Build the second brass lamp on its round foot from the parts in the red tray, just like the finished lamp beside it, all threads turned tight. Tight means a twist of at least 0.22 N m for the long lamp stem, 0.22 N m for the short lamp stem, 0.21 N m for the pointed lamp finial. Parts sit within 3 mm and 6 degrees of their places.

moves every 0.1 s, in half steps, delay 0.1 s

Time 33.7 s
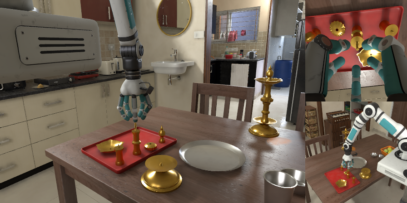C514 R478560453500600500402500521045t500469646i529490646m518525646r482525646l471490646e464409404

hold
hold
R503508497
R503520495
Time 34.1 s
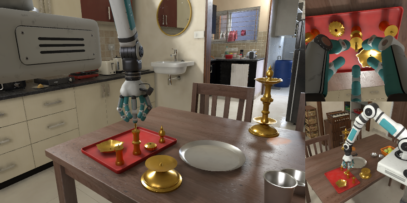C514 R478561453500600500402500521045t500469646i529490646m518525646r482525646l471490646e464410404

R502532496
R500542497500502500500
R500550497
R500554497
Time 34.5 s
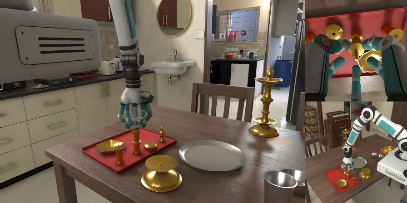C514 R478569452500600499402500522045t500469646i529490646m518525646r482525646l471490646e465415407

R500546497
R500534497
R500522497
R500512497
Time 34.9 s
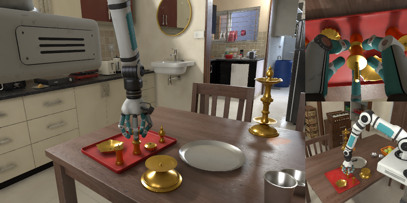C514 R478579452500600499402500522045t500469646i529490646m518525646r482525646l471490646e466423410

hold
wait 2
Rt500503500i497501500m498498500r501498500l502501500
Rt500506500i494502500m496495500r504495500l505502500
Rt500510500i491503500m494492500r506492500l509503500
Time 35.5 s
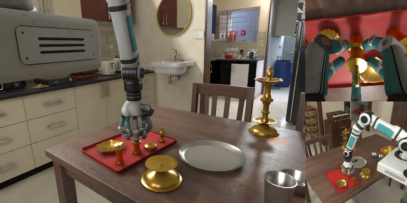C514 R478580452500600500402500522045t500469646i529490646m518525646r482525646l471490646e466425411

Rt500511500i489504500m493491500r507491500l510503500
Rt500511500i489504500m493490500r507490500l511503500
Ri490503500m494491500r506491500l511503500
Rt500499500i500500499m500499500r503496500l505502500
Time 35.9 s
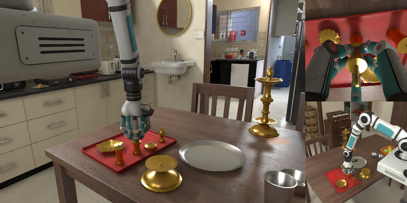C514 R478580452500600500402500522023t500481647i519494647m511516647r489516647l480494647e466425411

R502500499t500504498i494502497m497495497r503496497l502501498
Rt500509495i488504493m493490493r506491493l508503494
Rt500514493i482506490m489485490r509487490l513505491
Rt500514493i481506489m489484489r510486490l515505491
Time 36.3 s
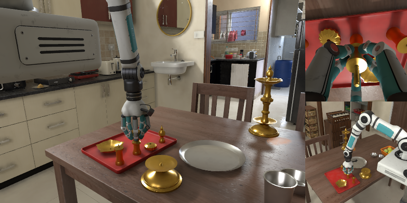C514 R478580452500600500402500522020t500481647i518494647m511515648r490514647l483494647e466425411

Rt500510495i486504492m492488492r507490493l510503494
Ri486504493l510503495
hold
Rr508489493
R500494497
R500490497
R500476497m492487492l511503494
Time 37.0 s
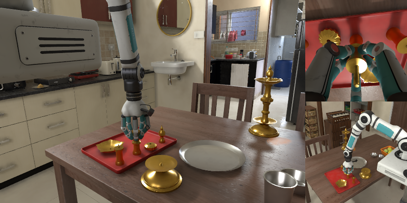C514 R478580452500600499402500522020t500482647i518494647m510515647r490514647l483494646e466425411

R502458496t500512494i484505491m491486491r510488492l513504493
R509444487501494502500t500513494i482506490m490485490r511486491l515504492
R516430470501484502500t500513493i482506489m489484489r511486490l515505491
R528428447500470500500
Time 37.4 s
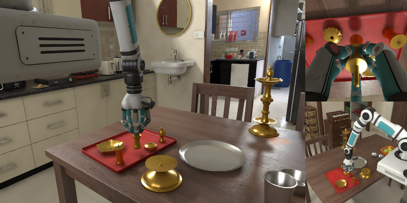C514 R480571450500600500402500518019t500482647i518495647m510515647r490514647l484494646e466418408

R543436421500456500500
R550450399500446500500
R550464390500438500500
R543474394499438498500
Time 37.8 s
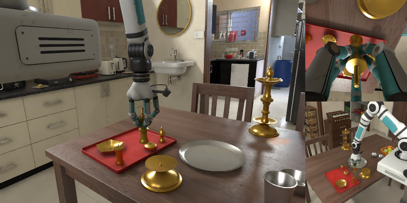C514 R489559432500600501401500483019t500482647i517495647m510515647r490514647l484495646e471404397

R535480403499442498500
R527486418500448500500
R520496435500458500500
R515504453499470498500
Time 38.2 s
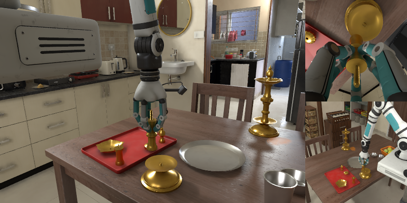C514 R496556413500600501417500445019t500482647i517495647m510515647r490514647l484495646e478396387

R508506469499482498500
R503504485498490501500
hold
R500498497
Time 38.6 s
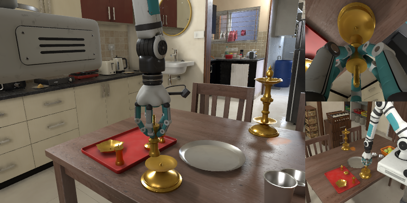C514 R498558407499600500425500434019t500482647i517495647m510515647r490514647l484495646e481397385

hold
hold
R506498498
R511502498
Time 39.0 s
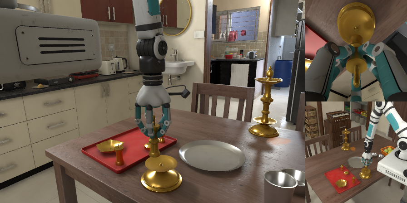C514 R497558407499600500424500434019t500482647i517495647m510515647r490514647l484495646e482397385

R516508500m490483489r512486489
R518512500
R516514500
R511514498502500499500
